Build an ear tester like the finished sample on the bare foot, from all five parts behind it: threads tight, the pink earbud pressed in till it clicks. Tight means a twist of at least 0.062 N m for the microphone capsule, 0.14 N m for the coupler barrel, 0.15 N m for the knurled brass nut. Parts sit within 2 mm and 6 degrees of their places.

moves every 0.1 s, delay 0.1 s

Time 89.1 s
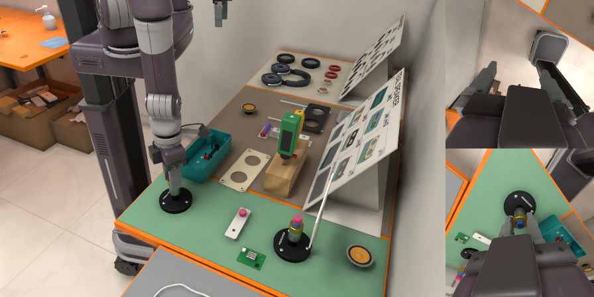C538 R470651403500600500474500597030e466525411 L502609596500600500480500402094e482488573

R500500501500560500500e499502501
R500501501500555500500e499502500
R500500500500534500500e499502501
Re517499467
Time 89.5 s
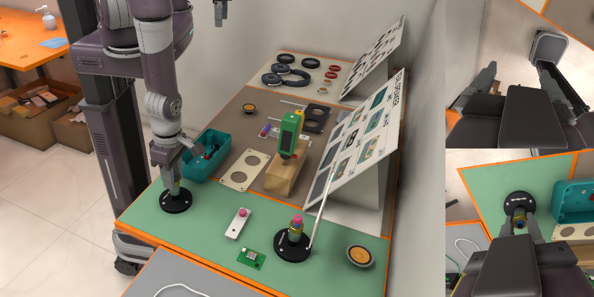C538 R470651403500600500547500588030e466525411 L502609596500600500480500402094e482488573

R500500500500501500500 Le501499501
hold
hold
hold
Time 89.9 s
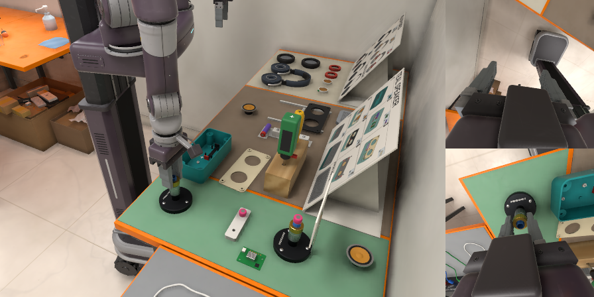C538 R469651404500600500549500587031e470524404 L502609596500600500480500402094e482488573

hold
R501499500500500500500
hold
hold
